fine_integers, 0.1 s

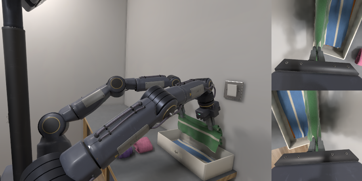R 746 -86 961, 41 0 -91, 91 0 41, 7. L 747 111 961, 42 0 -91, -91 1 -42, 5. Base. Camera 79 -566 1231, 45 88 -14, 89 -45 4
74613,-8637,96088,19867,19817,4286,742,74702,11113,96114,-19718,19870,-4376,482,0,0,0

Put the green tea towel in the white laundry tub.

76226,-8578,94287,19552,19502,4749,498,76322,11053,94308,-19407,19554,-4843,0,-4,-10,-2
